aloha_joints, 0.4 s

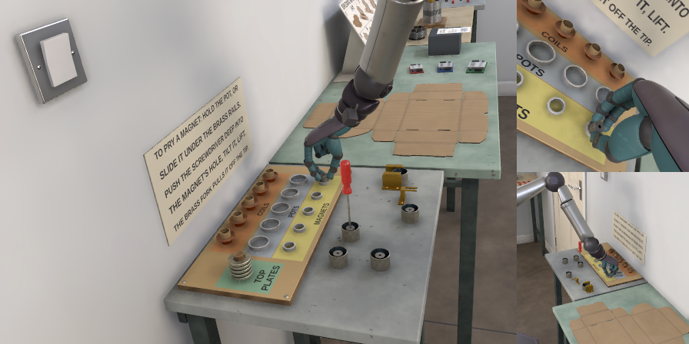R joints 6 70 -25 83 -71 -32 66, 634 -167 23, 0 0 -100, 100 9 0, 7, tips 16 36 123, 24 61 125, 6 57 125, -10 43 56, -22 41 51. Torso joints 788. Base. Camera 242 772 554, 46 -77 -44, -88 -44 -15
[0.106, 1.217, -0.428, 1.447, -1.237, -0.567, 1.158, 0.08, 0.016, 0.036, 0.123, 0.024, 0.061, 0.125, 0.006, 0.057, 0.125, -0.010, 0.043, 0.056, -0.022, 0.041, 0.051, 0.788, 0.000, 0.000, 0.000]

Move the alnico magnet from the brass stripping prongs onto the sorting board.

[0.106, 1.217, -0.428, 1.448, -1.239, -0.567, 1.160, 0.08, 0.016, 0.035, 0.123, 0.024, 0.062, 0.126, 0.005, 0.058, 0.125, -0.010, 0.043, 0.056, -0.021, 0.041, 0.051, 0.788, 0.000, 0.000, 0.000]
